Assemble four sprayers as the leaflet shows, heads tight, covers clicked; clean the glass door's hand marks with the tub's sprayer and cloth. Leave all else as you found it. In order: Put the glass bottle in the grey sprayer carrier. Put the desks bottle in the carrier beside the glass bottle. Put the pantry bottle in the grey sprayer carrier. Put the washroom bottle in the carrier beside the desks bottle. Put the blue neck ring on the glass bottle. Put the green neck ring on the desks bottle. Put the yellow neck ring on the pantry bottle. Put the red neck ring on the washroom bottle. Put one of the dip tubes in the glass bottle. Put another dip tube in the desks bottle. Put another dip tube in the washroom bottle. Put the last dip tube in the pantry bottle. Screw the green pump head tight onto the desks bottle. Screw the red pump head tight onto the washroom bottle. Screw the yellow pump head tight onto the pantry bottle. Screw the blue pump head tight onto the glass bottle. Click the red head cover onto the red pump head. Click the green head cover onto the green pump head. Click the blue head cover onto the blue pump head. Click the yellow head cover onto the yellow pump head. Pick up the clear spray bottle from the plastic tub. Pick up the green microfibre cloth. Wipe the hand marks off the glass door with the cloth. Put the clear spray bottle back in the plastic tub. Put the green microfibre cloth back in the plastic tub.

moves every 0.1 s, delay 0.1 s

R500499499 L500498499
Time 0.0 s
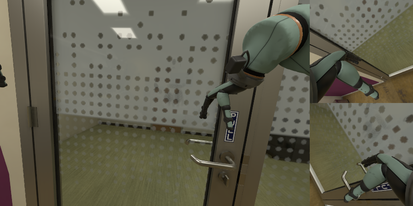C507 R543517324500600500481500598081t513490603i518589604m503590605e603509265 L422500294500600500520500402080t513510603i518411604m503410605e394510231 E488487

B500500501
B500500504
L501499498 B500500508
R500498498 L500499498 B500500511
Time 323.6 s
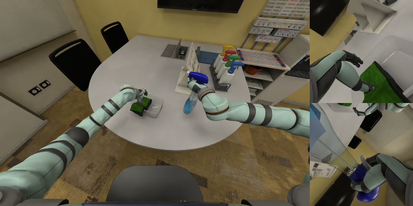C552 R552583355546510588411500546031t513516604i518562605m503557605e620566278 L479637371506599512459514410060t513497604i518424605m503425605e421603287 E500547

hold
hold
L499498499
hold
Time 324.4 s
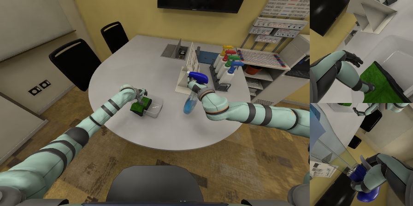C552 R552583355546510588411500546031t513516604i518562605m503557605e620566278 L479638371506599512459514410060t513497604i518424605m503425605e421603287 E500547

L497524500
L497522499
L498518499
L499515499
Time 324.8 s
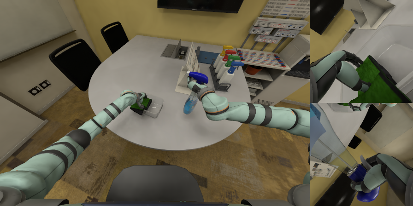C552 R552583355546511588411500546031t513516604i518562605m503557605e620566278 L478648372506599512459514410060t513497604i518424605m503425605e422605286 E500547

L499513499
L499510499
L499507499
hold
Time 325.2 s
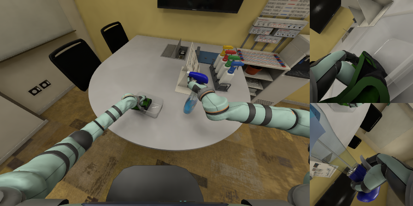C552 R552583355546510588411500546031t513516604i518562605m503557605e620566279 L478655372506599512459514410060t513497604i518424605m503425605e424606285 E500547

hold
Lt499500500
hold
hold
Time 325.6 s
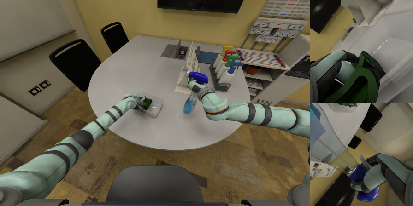C552 R552583355546510588411500546031t513516604i518562605m503557605e620566279 L478655372506599512459513410060t513497604i518424605m503425605e424606286 E500547

hold
hold
hold
hold
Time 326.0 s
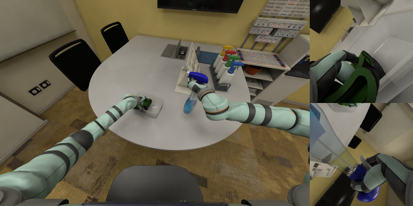C552 R552583355546510588411500546031t513516604i518562605m503557605e620566279 L478655372506599512459513410060t513497604i518424605m503425605e424606286 E500547

hold
Lt500500501
Lt500496500i500502500m500503500
Lt500495500i500504500m500505500
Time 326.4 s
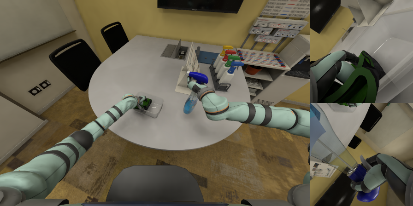C552 R552583355546510588411500546031t513516604i518562605m503557605e620566279 L478655372506599512459513410060t513497604i518424605m503425605e424606286 E500547

Lt500496500
Lt500495500i500504500m500505500
Lt500495500i500505500m500505500
Lm500505500
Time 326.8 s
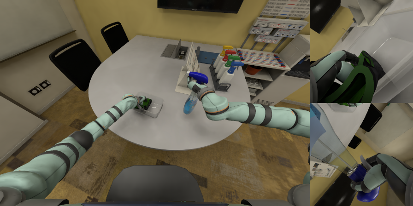C552 R552583355546510588411500546031t513516604i518562605m503557605e620566279 L478655372506599512459513410054t513495604i518427605m503429605e424606286 E500547

Lt500495500i500505500m500505500
Lt500495500i500505500m500505500
Lt500495500i500505500m500505500
Lt500495500i500505500m500505500
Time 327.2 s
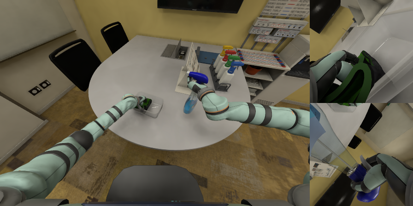C552 R552583355546510588411500546031t513516604i518562605m503557605e620566279 L478655372506599512459513410044t512491604i518433605m504435605e424606285 E500547

L500500499t500495500i500505500m500505500
Lt500495500i500505500m500505500
L499500499i500506500m500505500
Lt501495500i500506500m500505500
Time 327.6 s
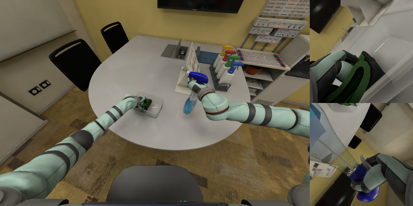C552 R552583355546510588411500546031t513516604i518562605m503557605e620566279 L478655372506599512459513410036t512488604i518438606m504440605e424606285 E500547

Lt501495500i500506500m500506500
Lt500494500i500507500m500506500
Li500507500m500506500
Lt500494500i500508499m500507499
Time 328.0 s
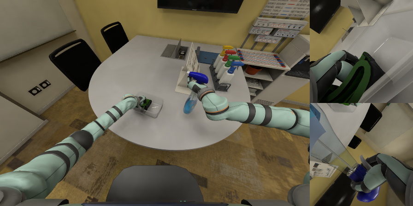C552 R552583355546510588411500546031t513516604i518562605m503557605e620566279 L478656372506599512459513410029t512486605i518444606m504445606e424606285 E500547

Lt501493500i500509499m500507499
Lt501498500i500509499m500507499
Li500508499m500507499
Li500509499m500507499
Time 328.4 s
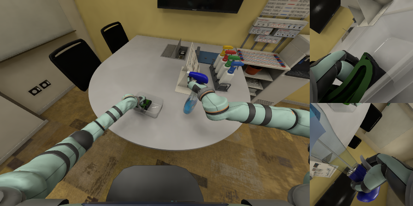C552 R552583355546510588411500546031t513516604i518562605m503557605e620566279 L478655372506599512459514410023t512486605i518450606m503449606e424606285 E500547

Li500504499m500508499
Li500503499m500508499
Li500502498m500508498
Lt500493499i500504499m500504498
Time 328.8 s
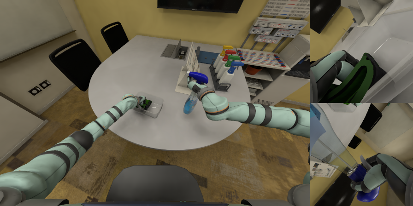C552 R552583355546510588411500546031t513516604i518562605m503557605e620566279 L478655372506599512459514410021t513488605i518454606m503454607e424606285 E500547

Rt499506500 Lt501484497i499511496m501506496
Lt501477495i498515494m501508495
Lt502472493i498518492m501509495
hold
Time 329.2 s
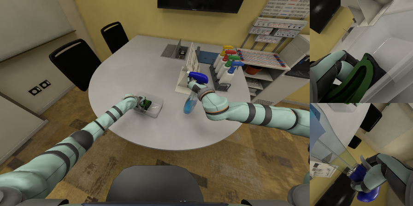C552 R552583355546510588411500546032t513515604i518562605m503557605e620566279 L478655372506599512459514410016t513486605i519458606m504456606e424606285 E500547

Li496514493m500509496
Li497515493
Lt502473493i498516492m500510496
hold
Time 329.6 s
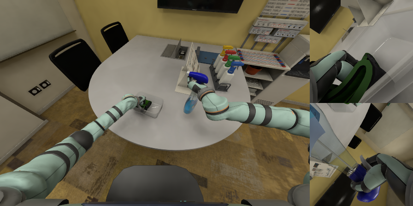C552 R552583355546510588411500546032t513515604i518562605m503557605e620566279 L478655372506599512459514410013t513485605i518459605m503457606e424606285 E500547

Lm502510495
Lm502510495
Lt502472493
hold
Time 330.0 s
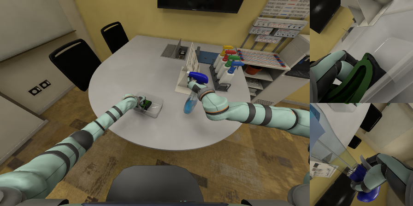C552 R552583355546510588411500546032t513515604i518562605m503557605e620566279 L478655372506599512459514410012t513485605i518460605m506459606e424606285 E500547

hold
R499499499501500495500 L499496498
R499499499501500489500 L499491498
R499499499501500483500 L499483499
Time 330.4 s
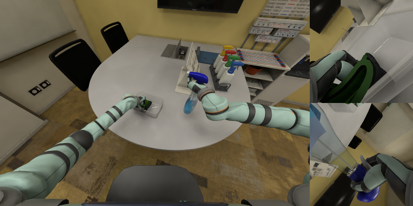C552 R552583355546508588411502546032t513515604i518562605m503557605e619566279 L478655372506599512459514410012t513484605i518460605m507459606e424606285 E500547

R499499498502499480500 L500472499
R499499498502499482500 L500460499
R500498498501500487500 L500450499
R500499499500500493500 L499444498
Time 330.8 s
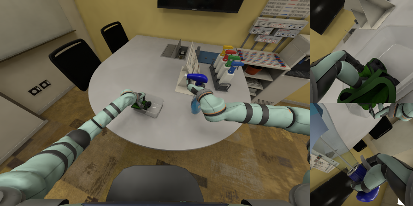C552 R552583355546494589415525546032t513515604i518562605m503557605e619564281 L478644372506599513459514410012t513484605i518460605m507459606e421604286 E500547

L499439498
L495441496502502500500
L489445491505505500500
L477452482509509499500
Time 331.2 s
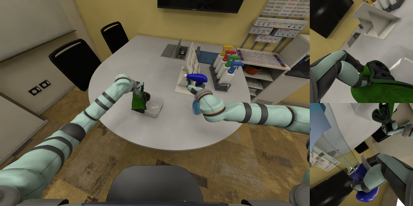C552 R552583355545491589416530546031t514516604i518562605m503557605e618564281 L477619371506599514458515410012t513484605i518460605m507459606e417598290 E500547

L466460474513514499500
L457468467517518499500
L452472464520520499500
L453476465519520499500
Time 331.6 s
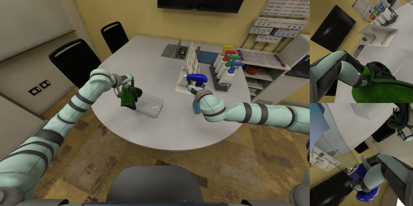C552 R552583355545491589416529546031t514516604i518562605m503557605e618564281 L464601361511594532442532425011t515484605i518460605m507459606e398595281 E500547

L459479469517518500500
L470484478513513500500
L481489486509508499500
L491493493504504499500
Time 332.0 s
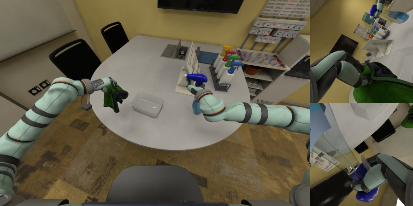C552 R552583355545491589416530546031t514516604i518562605m503557605e619564282 L447592349521584550426548452011t516483605i518460605m507460606e380589261 E500547

L498497498501502500500
hold
R500498498
hold
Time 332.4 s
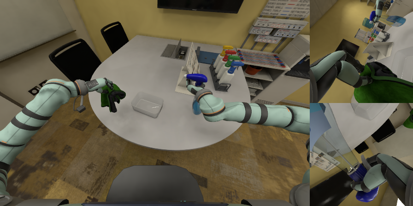C552 R552583356545491589416530546031t514516604i518562605m503557605e618564281 L445591347524582552425550457010t516483605i518460605m507460606e378588258 E500547

hold
L500498498
L500499498
L501499498
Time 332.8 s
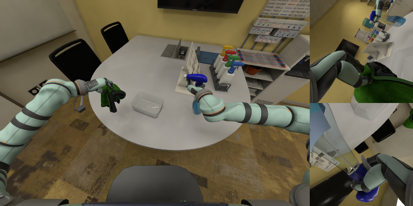C552 R552583355545491589416530546031t514516604i518562605m503557605e619564281 L445591347524582552425550457010t516483605i518460605m507460606e378588258 E500547

R500498499
hold
Rt497506499
hold
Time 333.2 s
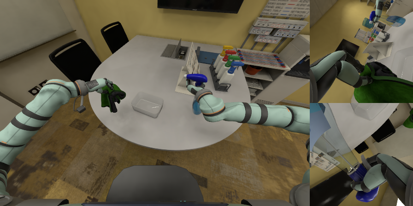C552 R552583355545491589416530546031t514516604i518562605m503557605e618564281 L445591347524582552425550457010t516483605i518460605m507460606e378588258 E500547

hold
hold
hold
hold
